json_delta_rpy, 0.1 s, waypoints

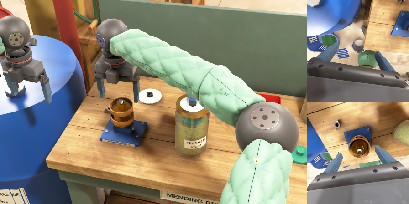R 828 203 973, 0 0 -100, 11 -99 0, 98. L 714 435 1000, 0 0 -100, 0 -100 0, 110. Camera 34 -240 1687, 71 30 -64, 36 -93 -3

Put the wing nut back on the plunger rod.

{"right": {"position": {"x": 22.6, "y": 27.0, "z": 20.8}, "rotation": {"roll": 0.0, "pitch": -0.1, "yaw": -0.1}, "grip": 0.56}, "left": {"position": {"x": -0.4, "y": 0.2, "z": -0.2}}}
